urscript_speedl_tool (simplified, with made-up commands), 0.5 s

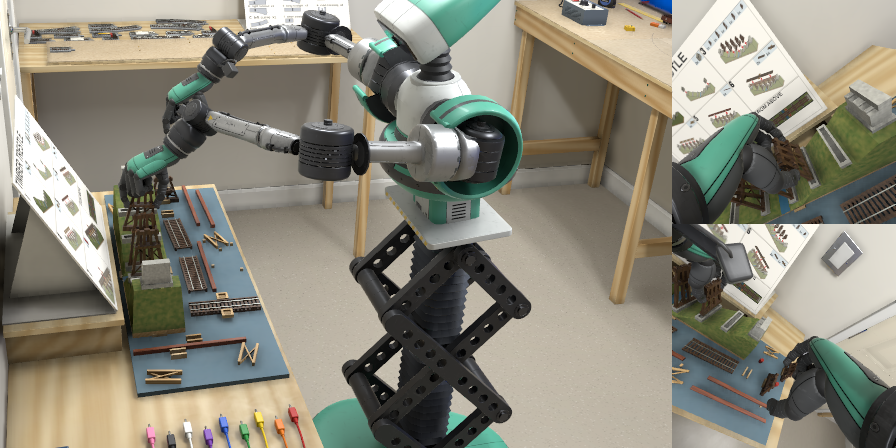R -293 778 1932, 1 100 -1, -96 0 -28, 39, tips 15 10 124, 14 83 125, 7 44 74, -10 40 66, -22 39 60. L -349 841 1695, -10 99 -3, 95 10 29, 29, tips 16 -17 125, 16 -76 125, 6 -45 63, -10 -43 56, -22 -42 51. Base. Camera 981, 3 46 89, 100 -6 0

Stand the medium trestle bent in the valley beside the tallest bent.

right: speedl(in_tool([0.000, 0.000, 0.000, 0.00, 0.00, 0.00]), a=5)
right: rq_move(152)
right: set_thumb([0.000, 0.000, 0.000])
right: set_index([0.000, 0.000, 0.000])
right: set_middle([0.000, 0.000, 0.000])
right: set_ring([0.000, 0.000, 0.000])
right: set_little([0.000, 0.000, 0.000])
left: speedl(in_tool([-0.006, 0.001, 0.010, -0.02, 0.03, 0.00]), a=5)
left: rq_move(220)
left: set_thumb([0.000, 0.000, 0.000])
left: set_index([0.000, 0.000, 0.000])
left: set_middle([0.000, 0.000, 0.000])
left: set_ring([0.000, 0.000, 0.000])
left: set_little([0.000, 0.000, 0.000])
set_base([0.000, 0.000, 0.000])
